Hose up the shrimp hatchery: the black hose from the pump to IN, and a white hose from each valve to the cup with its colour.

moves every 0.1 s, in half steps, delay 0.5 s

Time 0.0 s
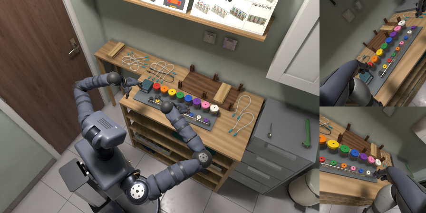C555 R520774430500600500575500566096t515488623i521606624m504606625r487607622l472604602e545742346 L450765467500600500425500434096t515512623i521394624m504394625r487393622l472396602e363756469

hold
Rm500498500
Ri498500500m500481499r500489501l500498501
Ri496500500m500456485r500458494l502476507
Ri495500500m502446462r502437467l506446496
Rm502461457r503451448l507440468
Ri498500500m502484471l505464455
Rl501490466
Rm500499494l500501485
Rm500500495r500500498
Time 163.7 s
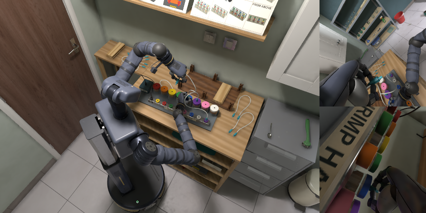C555 R546809495581519555445493583000t516536605i518558608m506545563r490543556l478542551e541802372 L520720451510598518412501547001t518465606i519444607m506455563r490457556l478458551e462716513

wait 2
R503510498497500499500t502513493i503485492
R499502498500500500500t500499500i500499500
R499500498502500499500t500499500i500501500
R499500496t500498499i500502499
R489496484t500497500i500503499
R473492468t500493500i499507499m500499503r500499502l500499501e506496477
R456486448t501493502i499508499m500499506r500498506l500500503e507498464
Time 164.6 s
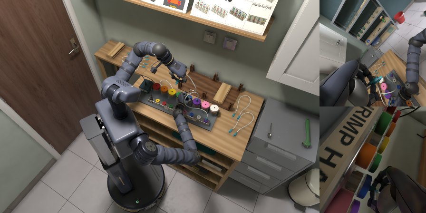C555 R546809495581519555445493583002t516535606i518559609m506545563r490543556l478542551e542802372 L520720451510598518412501547001t518465606i519444607m506455563r490457556l478458551e462716513

R448480432498500501500t501495501i499506500m500498507r500498506l500499503e502504454
R442478413i500502500m500500506r500497504l501498506e502506440
R446476398498500504500i500499500m500500505r500499504 L502502499503500501500
R462476385495500506500r500501503l500500503 L510516500508502497500
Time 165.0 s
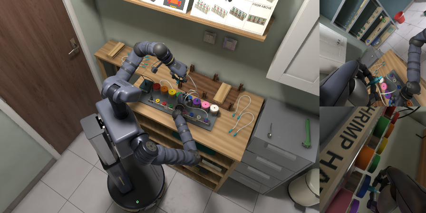C555 R543809492581519555445493583008t516531606i518563608m506545564r490543556l478542551e542802369 L520720451510598517412501547001t518465606i519444607m506455563r490457556l478458551e462716513

R485476381493500507500r500501503l500500502 L523534501513506494500
R521480383492500510500 L536556502519510489500
R556484391490500514500e511414366 L544574504526512485500e508528509
R582488404487500516500e506392369 L542596508532516480500e504536517
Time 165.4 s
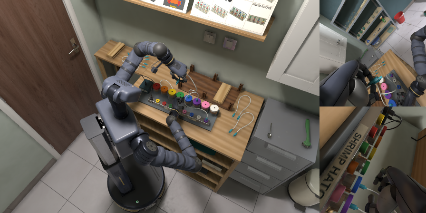C555 R531804471580521555445493583015t517526607i517568608m506544573r490539564l479539558e542802357 L521720451510598519412500547001t518465606i519444607m506455563r490457556l478458551e462716513

R595488417488502518500e495388384 L533612509536518475500
R599484422485506520500 L521624512538520471500
R597478423483512524500 L512628514537520469500
R592470422482518530500 L505628514537520469500
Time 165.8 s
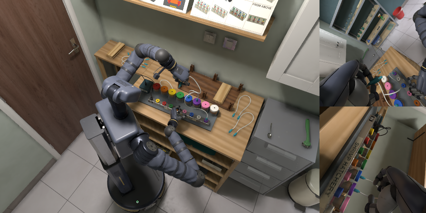C555 R537800447578531554445494583015t517526607i517568608m506544574r490540566l479539559e544791332 L529733452521592533416500554001t518465606i519444607m506455563r490457556l478458551e464720514

R586462421481526535500 L499626513534522469500
R576454420481532540500 L495624513533522467500
R566450423482536544500 L487624514532520466500e482596523
R553448429485538545500 L476618514531520464500e469596522
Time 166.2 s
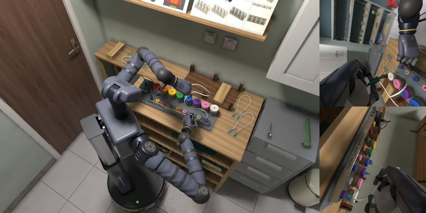C555 R557797430574549545451495587015t517526607i517568608m506544574r490540566l479539559e542768310 L534759455544573552424500565001t518465606i519444607m506455563r490457556l478458551e464732519

R542448437488540545500 L466610514528520463500
R532446441491542543500 L486598515523518467500
R526438443495546542500 L530584518519514472500e472570502
R517436444500552542500 L568566521514510481500e499540491
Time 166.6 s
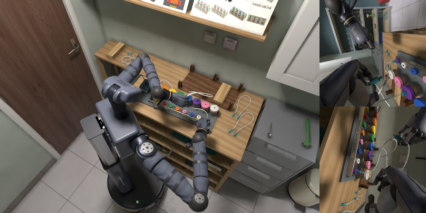C555 R573788412564574520474496596015t517526607i517568608m506544574r490540566l479539559e537755302 L533785458567546558435499576001t518465606i519444607m506455563r490457556l478458551e462750524

R510436447503556539500 L584542515508506490500e520516486
R497434453505558535500 L577522512e527504483
R480430460508560529500 L560510509e524498488
R466428468509562523500 L538504505
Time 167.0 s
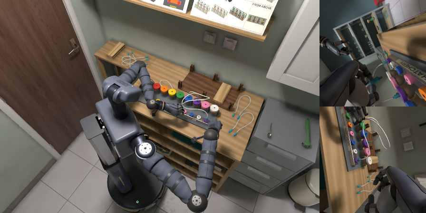C555 R578776398541591500506497600015t517526607i517568608m506544574r490540566l479539559e536752301 L535804462581521555444499583001t518465606i519444607m506455563r490457556l478458551e453769527

R459428472509562520500 L517498503
R460432477510558515500
R462442480511552512500
R468454486508542509500
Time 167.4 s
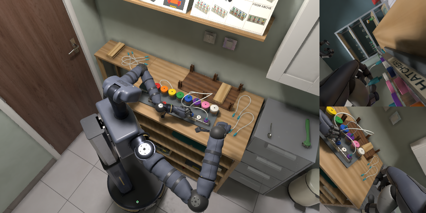C555 R576762388516599493548498588015t517526607i517568608m506544574r490540566l479539559e536748301 L550809464582518554445499584001t518465606i519444607m506455563r490457556l478458551e458772524

R478466489506530508500 L500500500
R487478495503520505500
R494490499
hold
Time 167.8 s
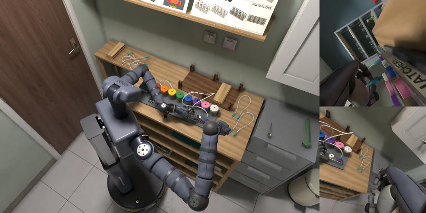C555 R568750384504600497576499565015t517526607i517568608m506544574r490540566l479539559e536744302 L551809464582518554445499584001t518465606i519444607m506455563r490457556l478458551e459771523

hold
L502514499501500497500
L502528499499500496500
L502530499
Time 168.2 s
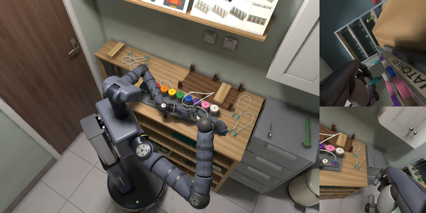C555 R564745382500600500585500552015t517526607i517568608m506544574r490540566l479539559e537742303 L551809464582518554445499584001t518465606i519444607m506455563r490457556l478458551e459772523

L501522502
hold
L498510501
L498510501
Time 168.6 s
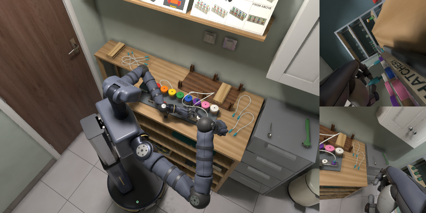C555 R564745382500600500585500552015t517526607i517568608m506544574r490540566l479539559e537742303 L551812464583517554445500584001t518465606i519444607m506455563r490457556l478458551e459774523

hold
hold
hold
L498508501
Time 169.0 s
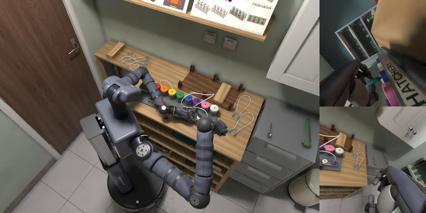C555 R564745382500600500585500552015t517526607i517568608m506544574r490540566l479539559e537742303 L551813464583516554445501584001t517465605i519444607m506455563r490457556l478458551e459776522

L498502501500500500500
L500496500
L501494502
L504496502
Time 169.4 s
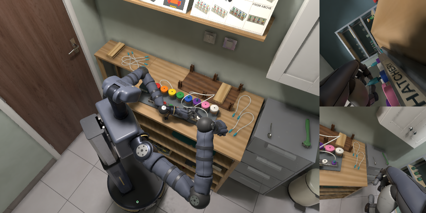C555 R564745382500600500585500552015t517526607i517568608m506544574r490540566l479539559e537742303 L551814464583516554445501584001t517465605i519444607m506455563r490457556l478458551e459776522

L504500502
L500506500
L500510500e503502498
L500512500e503502498
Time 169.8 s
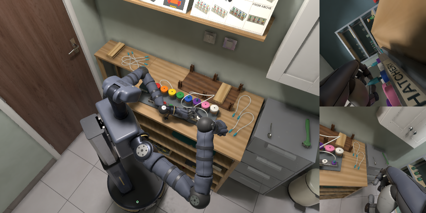C555 R564745382500600500585500552015t517526607i517568608m506544574r490540566l479539559e537742303 L552813464583516554445501584001t518465605i519444607m506455563r490457556l478458551e459776522

Lt503483491
L498508501
hold
hold
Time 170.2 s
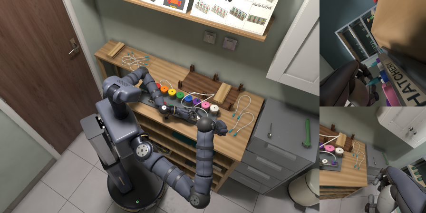C555 R564745382500600500585500552015t517526607i517568608m506544574r490540566l479539559e537742303 L552814464583516554445501584000t518465605i519444607m506455563r490457556l478458551e459776522

L497512502t504480488i504519487
L493516505t505476484i506523483
L492520506t505475484i506524482
L491522504
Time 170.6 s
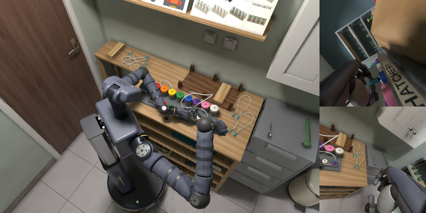C555 R564745382500600500585500552015t517526607i517568608m506544574r490540566l479539559e537742303 L552814464583515554445501584000t517465605i519444607m506455563r490457556l478458551e459776522

L490528500t504477484i505521482
L490532500
L491534501t505476482i506523480
L491538501t505475481i506524479
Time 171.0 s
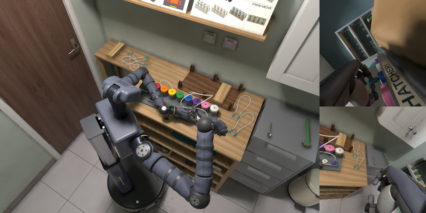C555 R564745382500600500585500552015t517526607i517568608m506544574r490540566l479539559e537742303 L552815465583515554445502584000t518459604i519449606m506454561r490457556l478458551e458777522

Lt506475480i506524478m500501502
Lt507474479i507524476
Lt507473478
hold
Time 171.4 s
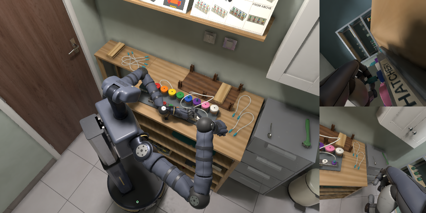C555 R564745382500600500585500552015t517526607i517568608m506544574r490540566l479539559e537742303 L551815465583514554445502584000t516459605i519450608m506454561r490457556l478458551e458778522

hold
Li507525475
hold
hold
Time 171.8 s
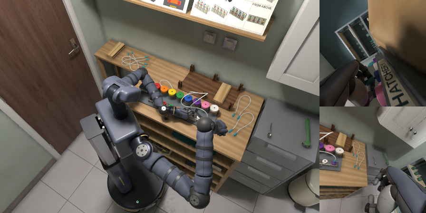C555 R564745382500600500585500552015t517526607i517568608m506544574r490540566l479539559e537742303 L551817466583515554445502583000t516458607i519450609m506454561r490457556l478458551e457778522

hold
hold
hold
hold
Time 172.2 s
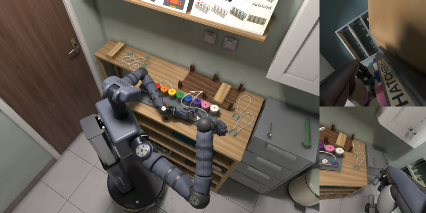C555 R564745382500600500585500552015t517526607i517568608m506544574r490540566l479539559e537742303 L551817466583515554445502583000t516458607i519450609m506454561r490457556l478458551e457778522

hold
hold
hold
L494524495i507525476
